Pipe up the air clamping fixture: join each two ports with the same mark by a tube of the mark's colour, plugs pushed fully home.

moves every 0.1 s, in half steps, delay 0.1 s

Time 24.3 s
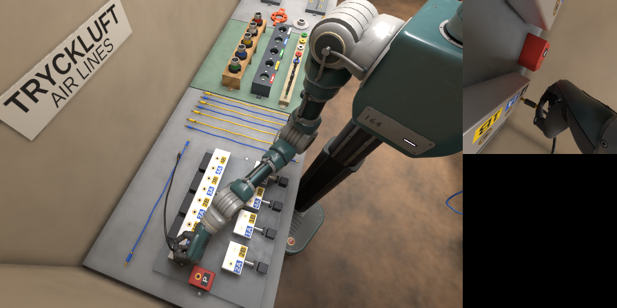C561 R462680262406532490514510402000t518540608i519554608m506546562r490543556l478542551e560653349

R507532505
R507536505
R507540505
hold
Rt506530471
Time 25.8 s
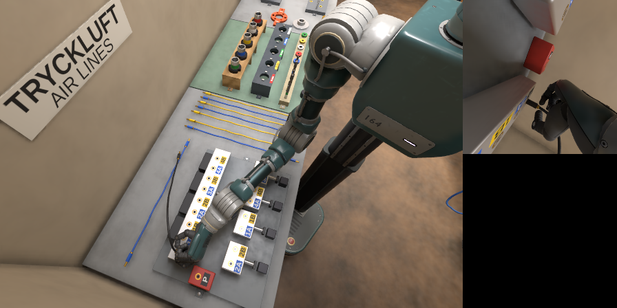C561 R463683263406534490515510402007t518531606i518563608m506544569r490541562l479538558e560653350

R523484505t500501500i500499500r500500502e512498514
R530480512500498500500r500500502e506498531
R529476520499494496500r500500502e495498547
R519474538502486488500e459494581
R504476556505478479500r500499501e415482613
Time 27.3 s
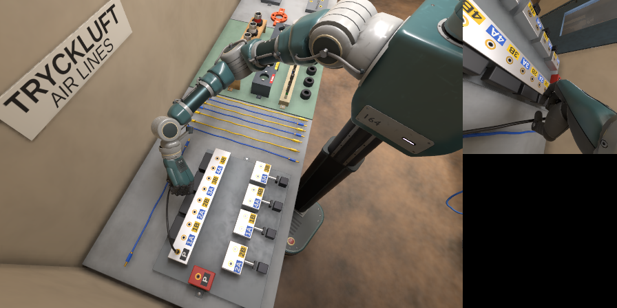C561 R458682313462586467580513441007t518532607i518563608m506544574r490540566l479539559e511620398

R468548603541456478500
R470550599542458484500
R474546590539462488500
R479538578535466493500
R485530563530472496500
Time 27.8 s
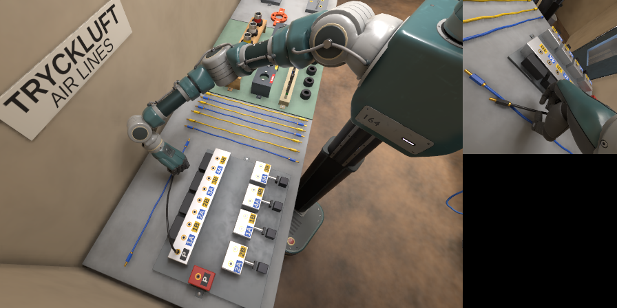C561 R451695339485598490597513478007t518532607i518563608m506544574r490540566l479539559e498616387

R488522546522480499500
R494514529514488500500
R498508516510492501500
R501502510
R503500504
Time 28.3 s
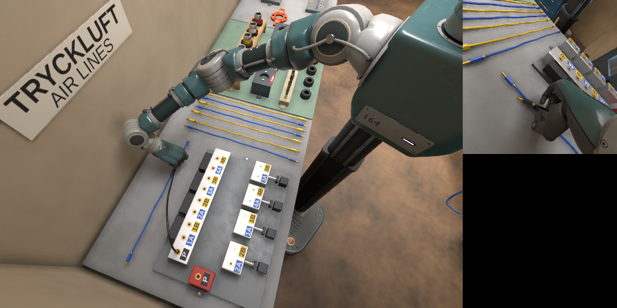C561 R448699348487599503599513494007t518532607i518563608m506544574r490540566l479539559e495616380

hold
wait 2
R506502499502500500500
R510508499504498499500
R512514498504498499500
R514518498504498501500
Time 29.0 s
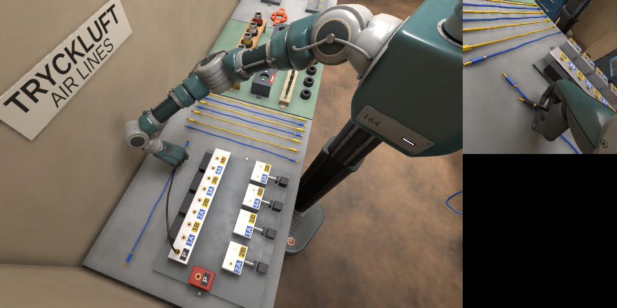C561 R449700348487599504599513495007t518532607i518563608m506544574r490540566l479539559e495616379

R512518498504498501500
R508516499
R504510499
R504506501
hold
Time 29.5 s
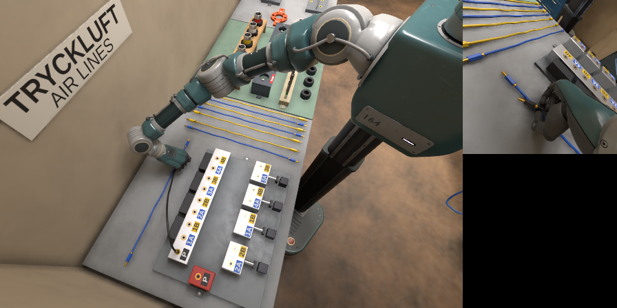C561 R450705348487599507599514496007t518532607i518563608m506544574r490540566l479539559e495618377

hold
hold
Rt500502500i500497500
Rt500504500i500495500
Rt500504500i501495500
Rt500503500i501495500
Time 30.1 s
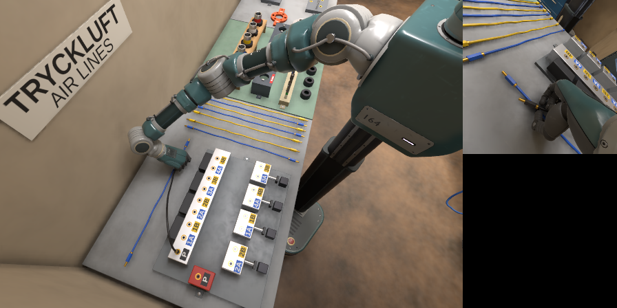C561 R451705348486599507599514496004t518533607i518561608m506544574r490540566l479539559e496618377

Ri501495500
Rt500502500i500495500
Ri500495500
Rt500503499i501494498
Rt500505499i501494498
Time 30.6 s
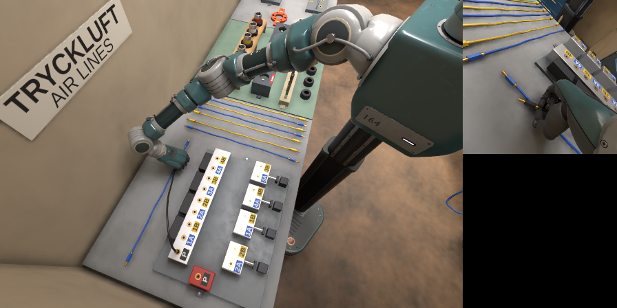C561 R451705348486599507599514496000t518536607i519554609m507544574r490540566l479539559e496618377

Rt500501498i501498498
Rt500505497i501494497m500500499r500500499l500500499
Rt501509495i502491494m500500497r500500497l501500497
Rt501511494i502489493
R504490499t500508496i500492495m500500497r500500497l501501497
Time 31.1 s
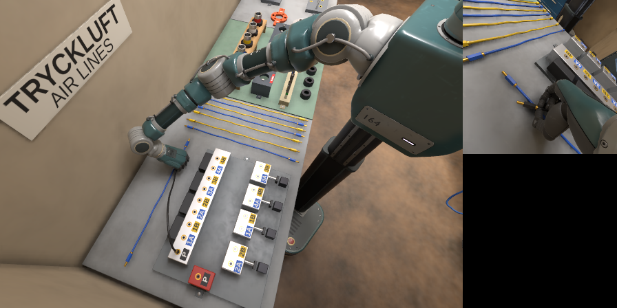C561 R451705348486599507599514496000t519536607i521553609m507544573r490540564l479539558e496618377

R504482499t499506497i498495497m500500497r500500497
R504468501m500500497l500500498e492482517
R502460502i501495497m500500497r500500497l500500498
R502464500m500500497l500501498
R504474499m500500497r500501498
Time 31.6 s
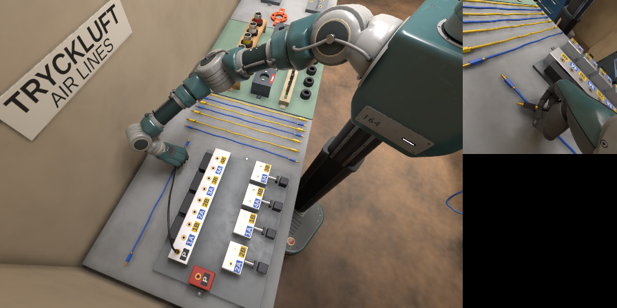C561 R451701348486599507599514496000t518536607i519553608m507544568r490540561l479539555e495615381

R504486499m500500497r500501498l500501499
Rm500501498l500501499
Rr500501499l500501499
hold
Rt500507497i501493496r500501500
R506492497498502500500t501512494i503489493m500500501
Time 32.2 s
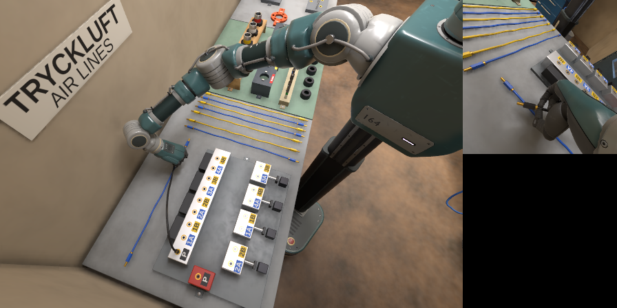C561 R451697348486599507599514496000t518536607i519553608m507545564r490541557l478541552e494614382

R509484491496506501500t502516490i504485489
R517470479492512503500t502517490m500500499r499501499
R524456466489518506500l500500499
R534436453485526510500
R542420440486532514500r500501499
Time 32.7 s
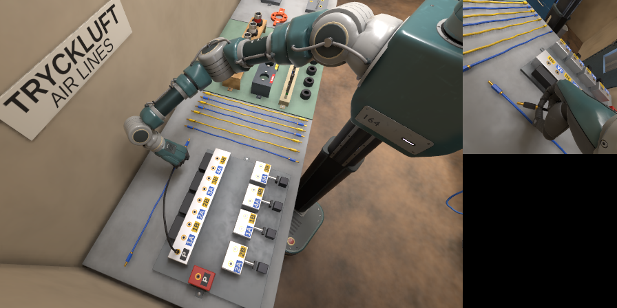C561 R453691344485599503598515488000t518537606i519553608m507545563r490543557l478542552e496612387

R550414426489538520500t502518489i504483488
R553420416489544526500t502521487i504481486
R555438405492546529500t503523484i505478483
R556458397490548530500t504526481i506476480
R555478391484548531500t504527479i506475478
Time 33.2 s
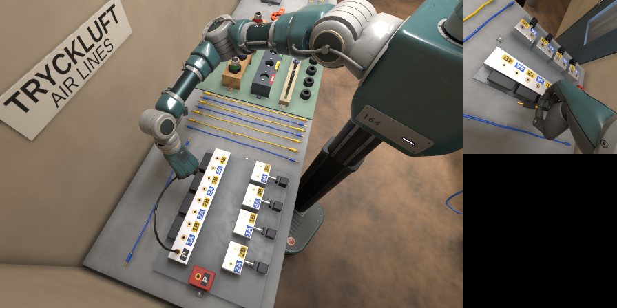C561 R465671322464593503581533451000t518537606i519553608m507545563r490543556l478542551e498603400

R555492389478548531500t504529477i507474476
R551500392470544532500t504530475i507473474
R548502394464540533500e558596464
R540504399462538534500e575606457
R534504400460538532500e591610443
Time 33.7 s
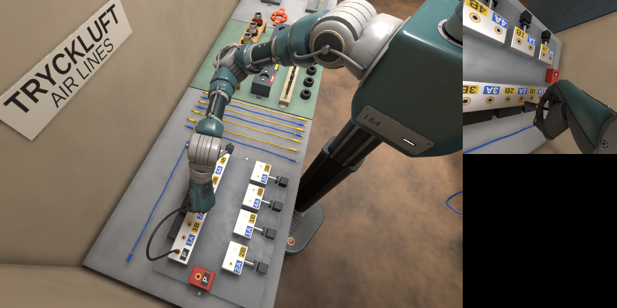C561 R477669294440580501545534417000t518539606i519554607m507545563r490543556l478542551e506620393

R529504401460540530500t505528476
R525506402461542528500
R519508404464544529500
R511506406466544533500i507472475
R506510410470538532500e596542396
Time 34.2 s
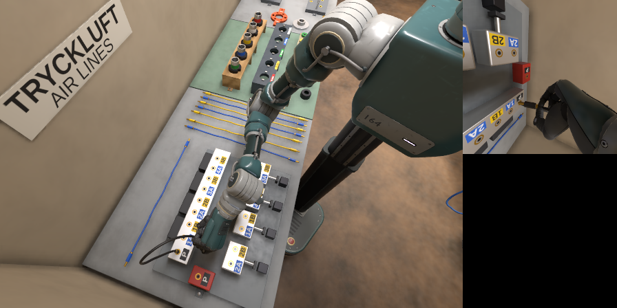C561 R481669269422562502504508400000t518539606i519554607m507545563r490543556l478542551e533646373

R502514413474530532500e550520408
R497522424480522527500e506506428
R495526436485512522500e478498443
R494526456492506513500e464492463
R496528474495502509500e463492479
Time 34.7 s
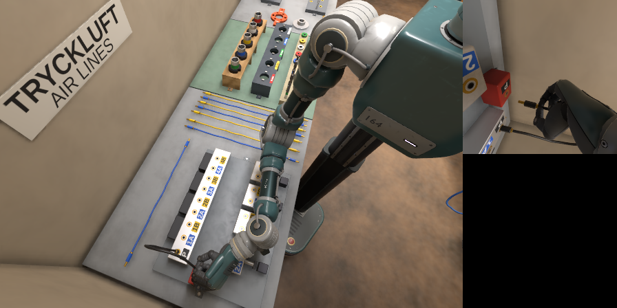C561 R480672249411544509484487402000t518539605i519554607m507545563r490543556l478542551e544651351

R498522486e470492490
R499514494e477494495
Re488496498
hold
hold
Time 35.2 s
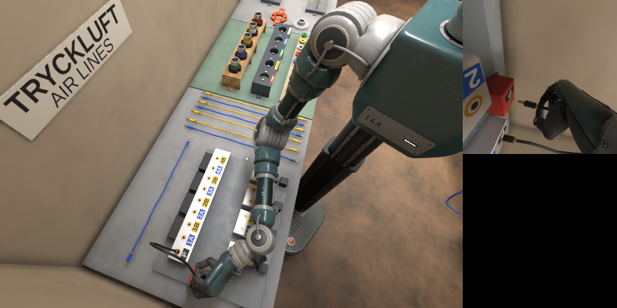C561 R479676246410542509484485402000t518539605i519554607m507545563r490543556l478542551e537650347

R506506503e492498503
R507512505e489498506
R507516507e487496506
R507516507e486496504
R506514503e490498501
R504510501
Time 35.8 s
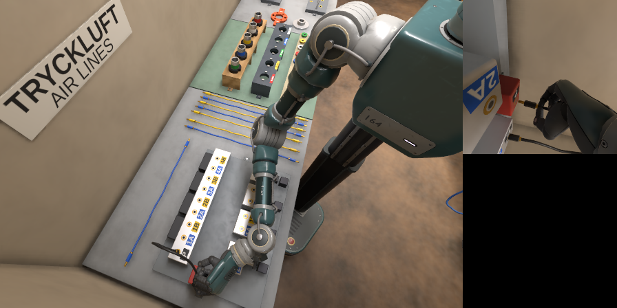C561 R480679247410542509484485402000t518539605i519554607m507545563r490543556l478542551e535649349

R500506498504500499500
R497506496508500499500
R495504495510500499500
R497504496510500499500
R500504498508500499500
